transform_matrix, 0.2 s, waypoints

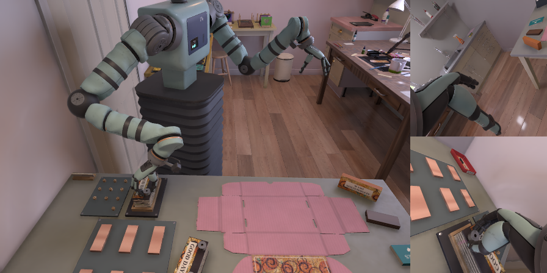R 98 -510 900, -1 0 -100, -74 -67 1, 22, tips 13 23 104, 20 57 105, 5 57 105. L 525 184 1116, 0 0 -100, -100 0 0, 81, tips 13 10 103, 18 -89 104, 3 -90 105. Base. Camera 525 -971 1519, -34 75 -57, 92 40 -3
right matrix: 0.670 -0.742 -0.006 0.098 -0.742 -0.670 -0.002 -0.510 -0.003 0.006 -1.000 0.900; gripper: 0.022; thumb: 0.013 0.023 0.104; index: 0.020 0.057 0.105; middle: 0.005 0.057 0.105
left matrix: -0.001 -1.000 -0.003 0.525 -1.000 0.001 0.000 0.184 0.000 0.003 -1.000 1.116; gripper: 0.081; thumb: 0.013 0.010 0.103; index: 0.018 -0.089 0.104; middle: 0.003 -0.090 0.105
base: 0.000 0.000 0.000

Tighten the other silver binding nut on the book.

right matrix: 0.656 -0.755 -0.003 0.099 -0.755 -0.656 -0.003 -0.510 0.000 0.004 -1.000 0.900; gripper: 0.016; thumb: 0.013 0.026 0.104; index: 0.020 0.051 0.105; middle: 0.005 0.053 0.105
left matrix: 0.000 -1.000 -0.001 0.525 -1.000 0.000 0.001 0.184 -0.001 0.001 -1.000 1.116
